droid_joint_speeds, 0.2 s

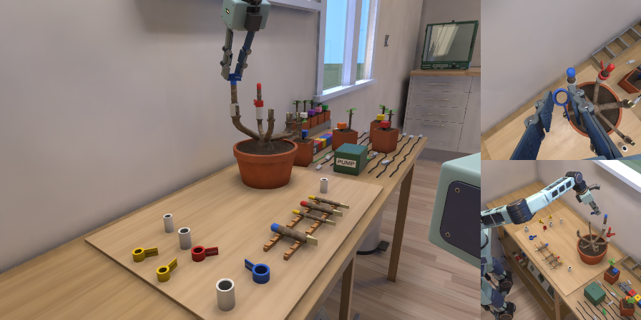R joints 34 61 78 81 101 -62 43, 729 80 335, 49 5 -87, 10 -100 0, 29. Torso joints 424. Camera -50 416 376, 86 -38 -33, -42 -91 -4

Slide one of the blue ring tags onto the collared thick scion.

[0.04, 0.03, 0.12, -0.31, 0.08, -0.20, -0.23, 0.81, -0.004]
